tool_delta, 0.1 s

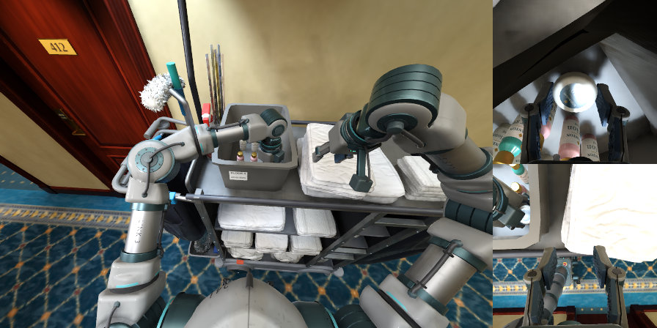R 210 305 297, 3 91 42, 100 0 -6, 45. L 85 491 397, 5 100 -1, -69 3 -72, 51. Base. Head 3 48. Camera 1853, 0 75 67, 100 0 0

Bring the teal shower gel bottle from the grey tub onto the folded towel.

R500500500500500500496 L502499460500500500494 B500500500 E499500
